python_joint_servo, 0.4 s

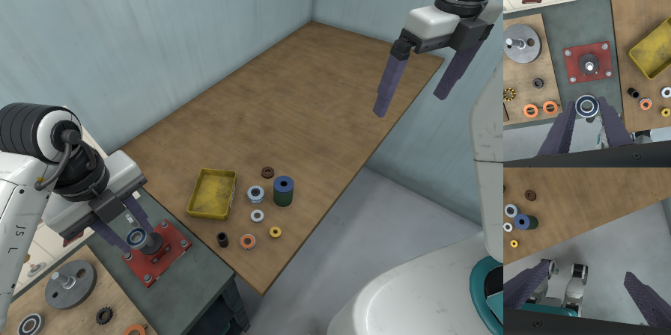R joints 151 27 -123 87 -39 97 -133, 410 -161 316, 0 0 -100, 0 -100 0, 128. L joints 134 74 -107 104 -72 112 -119, 372 409 207, -1 0 -100, 50 -87 0, 39. Torso joints 307. Base. Camera 95 249 658, 61 -16 -78, -31 -95 -6
right.servo_j([2.633, 0.475, -2.138, 1.515, -0.682, 1.689, -2.325])
right.gripper.move(0.128)
left.servo_j([2.345, 1.300, -1.876, 1.807, -1.255, 1.955, -2.085])
left.gripper.move(0.039)
torso.move(0.307)
base.move(0.000, 0.000, 0.000)

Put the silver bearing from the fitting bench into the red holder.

right.servo_j([2.634, 0.475, -2.137, 1.513, -0.680, 1.691, -2.326])
left.servo_j([2.304, 1.151, -1.881, 1.550, -1.282, 1.942, -2.215])
left.gripper.move(0.000)
